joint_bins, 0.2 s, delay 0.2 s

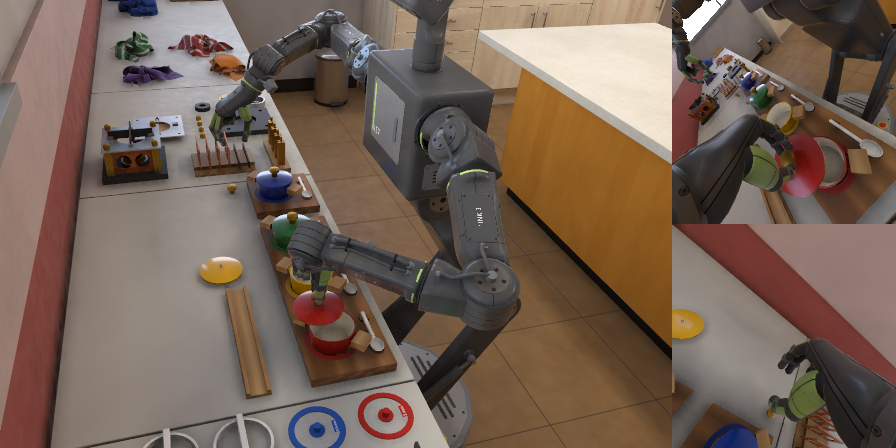R joints 35 91 -38 135 61 -62 51, 385 -333 228, -1 0 -100, 100 0 -1, 42, tips 15 18 124, 23 75 125, 6 76 125, -10 40 66, -22 39 60. L joints 37 68 -44 118 105 -80 -67, 318 235 153, -1 2 -100, 30 96 2, 20, tips 15 -29 124, 24 -63 125, 6 -65 125, -10 -43 56, -22 -41 51. Torso joints 457. Base. Camera 598 1097 936, -28 -78 -56, -95 31 4

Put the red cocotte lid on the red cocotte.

128 128 128 128 128 128 128 112 128 128 128 128 128 128 128 128 128 128 128 128 128 128 128 115 136 126 131 126 141 118 13 128 128 128 128 128 128 128 128 128 128 128 128 128 128 128 128 128 128 128
